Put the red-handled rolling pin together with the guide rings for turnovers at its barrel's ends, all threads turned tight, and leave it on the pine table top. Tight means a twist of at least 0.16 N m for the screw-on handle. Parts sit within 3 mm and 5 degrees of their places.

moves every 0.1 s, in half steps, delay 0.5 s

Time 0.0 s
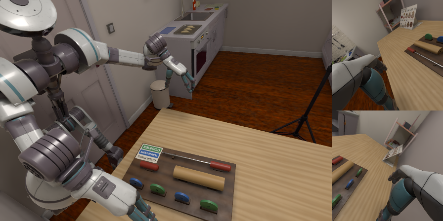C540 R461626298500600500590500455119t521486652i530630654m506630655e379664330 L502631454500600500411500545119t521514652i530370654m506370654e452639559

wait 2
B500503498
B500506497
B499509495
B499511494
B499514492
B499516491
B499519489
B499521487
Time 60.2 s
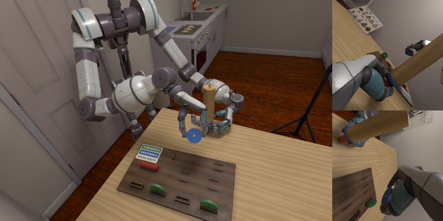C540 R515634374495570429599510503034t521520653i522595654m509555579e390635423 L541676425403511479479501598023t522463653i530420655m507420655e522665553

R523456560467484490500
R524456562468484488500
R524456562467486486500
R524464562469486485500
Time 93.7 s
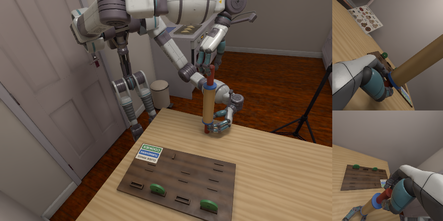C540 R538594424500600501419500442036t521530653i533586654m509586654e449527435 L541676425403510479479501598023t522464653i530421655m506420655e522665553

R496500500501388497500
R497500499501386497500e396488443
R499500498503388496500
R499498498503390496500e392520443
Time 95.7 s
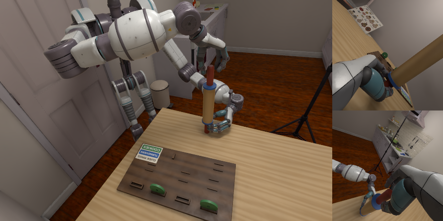C540 R538593424500600501591500541046t521525653i533591654m509591654e405561404 L540676425403511479479500598023t522464653i530420655m506420655e522665553

hold
R501504497
R501504497
hold
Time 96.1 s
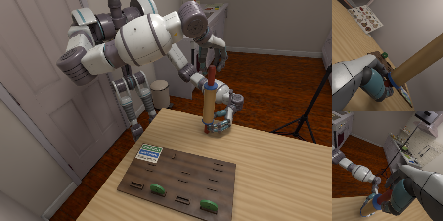C540 R538593424500600501584500554046t521525653i533591654m509591654e409567405 L541676425403510479479500598024t522464653i530420655m506420655e522665553

hold
hold
R500500500500474500500t500503500i500497500m500497500
R500500500500452500500t500505500i500499500m500499500
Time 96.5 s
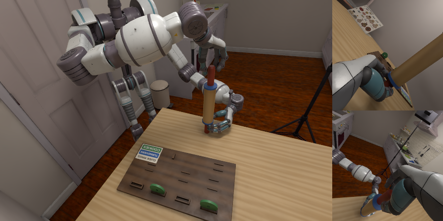C540 R538594424499600502584500554046t521525653i533591654m509591654e410567405 L541676425403510479479500598023t522464653i530420655m506420655e522665553

R503502501502462499500t501511498i500496499m500496499
R504502500t500501500i500498500m500498500
Rt500504499i500498500m500497499
Rt500496501i500501501m500500501
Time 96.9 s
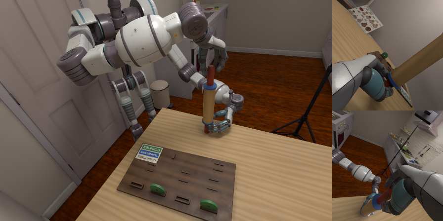C540 R538594424499600502584500554046t521525653i533591654m509591654e410567405 L540676425403510479479500598023t522464653i530420655m506420655e522665553

Ri501500500
hold
hold
hold
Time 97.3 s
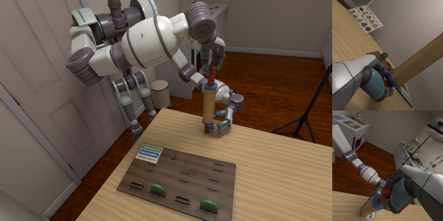C540 R538594424500600502570499572035t522532652i533588654m509588654e415569407 L541676425403510479479500598023t522464653i530420655m506420655e522665553

Rt500504500i499497500m500496499
Rt500505500i499494501m500494500
Rt500505500i500491500
Rt500504500i500495500m500495500
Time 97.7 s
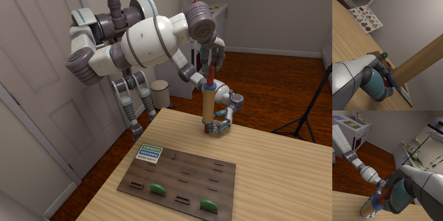C540 R538594424499600502570499571038t522529653i534588654m509588655e416569407 L540676425403510479479500598023t522464653i530420655m506420655e522665553

Rt500504500i500496500m500495500
Rt500504500
Rt500504499i500498499m500498499
Rt501512496i499495498m499495497
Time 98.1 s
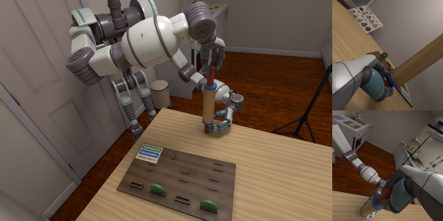C540 R538594424499600502570499571032t522532653i534585655m509584654e416569407 L540676425403510479479500598023t522464653i530420655m506420655e522665553

Rt501519494i499491497m499492496
Rt501519494m499491496
R500500500500514500500t502519494i499490497m500490496
R500500500498538501500t501513497i499493498m500493498
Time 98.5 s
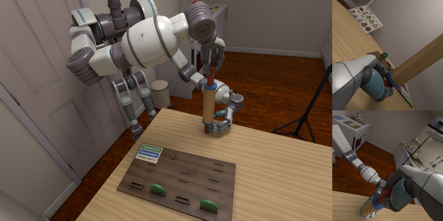C540 R538594424499600502570499571024t522535654i534578655m509580655e416569407 L541676425403510479479500598024t522464653i530420655m506420655e522665553

R499498498498560501500e447468481
R497500499500572500500t501516496i498492498m500492497e439454480
R497500499500578500500t502519494i498491497m500490496
R498500501500580500500t502520494
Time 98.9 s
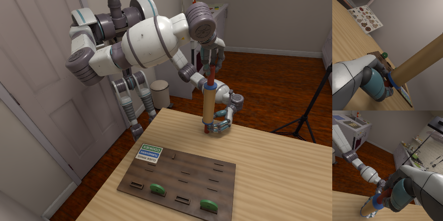C540 R538594424499600502571499571021t522537653i534577654m509579654e416569407 L541676425403510479479500598024t522464653i530421655m506420655e522665553

R501500502500578500500e471442497
R504500503500578500500e486430503
R501500502498580501500
R501500502498582501500
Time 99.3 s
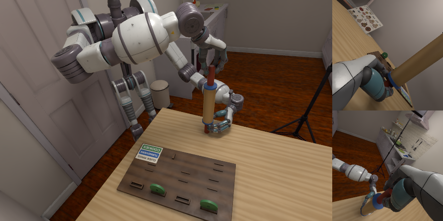C540 R538594424499600502594501534021t521537653i534577654m509579654e406564404 L540676425403510479479500598023t522464653i530420655m506420655e522665553

R503500501498584501500
R503500501498592501500e557454526
R503500501497600504500
R503500501497606504500e594460543
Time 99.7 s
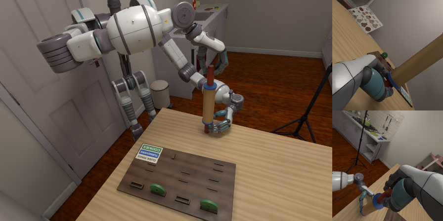C540 R538594424499600502597502477020t521537653i534577654m509579654e401552403 L540676425403510479479500598023t522464653i530420655m506420655e522665553

R504500503497610504500
R504502503498612505500e608454565
R504502503498614505500e606414586
R503502501497614506500e605396605
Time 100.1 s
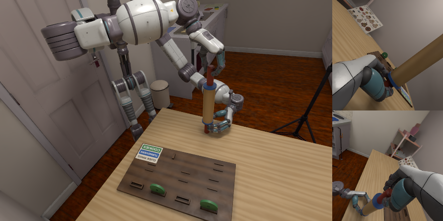C540 R538594424500600503565502424020t521537653i534577654m509579654e407544406 L540676425403510479479500598024t522464653i530421655m506420655e522665553

R503500501498612505500e596448589
R502500499497596504500e576514552
R501500497500572504500t502516495i499493498m499492497e555528534
R500500496500542504500t501506498i500497499m500497499
